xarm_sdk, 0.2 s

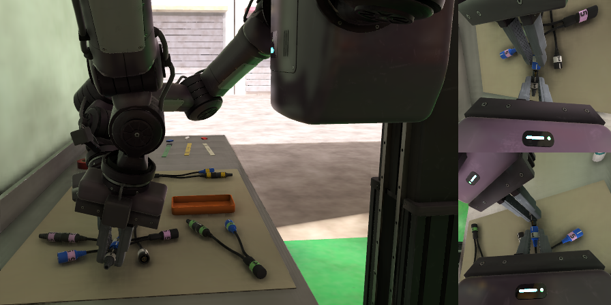R 394 5 859, -15 67 -73, 97 -6 -25, 16. L 393 56 857, 24 -21 -95, -97 5 -26, 15. Base. Camera 292 654 1136, -11 -97 -22, -99 12 0
right.set_servo_cartesian([393.5, 5.2, 859.5, -161.2, -39.7, 74.3])
right.set_gripper_position(123)
left.set_servo_cartesian([392.8, 55.6, 857.3, -164.9, -10.9, -96.0])
left.set_gripper_position(113)
base.move(0.0, 0.0, 0.0)

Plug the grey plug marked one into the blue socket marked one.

right.set_servo_cartesian([393.5, 5.3, 859.8, -161.2, -39.7, 74.3])
right.set_gripper_position(0)
left.set_servo_cartesian([392.1, 53.9, 856.7, -164.7, -12.5, -96.2])
left.set_gripper_position(0)
